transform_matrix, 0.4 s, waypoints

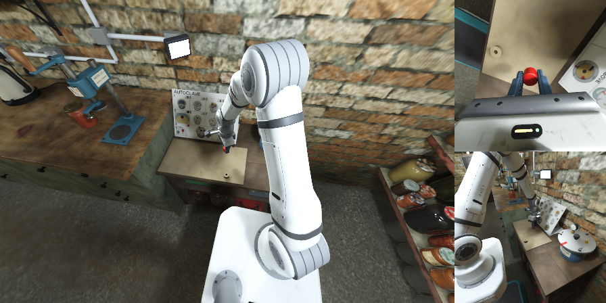R 468 271 131, 0 1 -100, 84 54 0, 27. Camera -5 165 789, 57 12 -82, 21 -98 0
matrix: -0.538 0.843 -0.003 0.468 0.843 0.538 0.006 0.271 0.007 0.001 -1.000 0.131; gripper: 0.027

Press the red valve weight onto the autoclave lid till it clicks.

matrix: -0.729 0.685 -0.006 0.553 0.685 0.729 0.003 0.144 0.007 -0.002 -1.000 0.190; gripper: 0.000
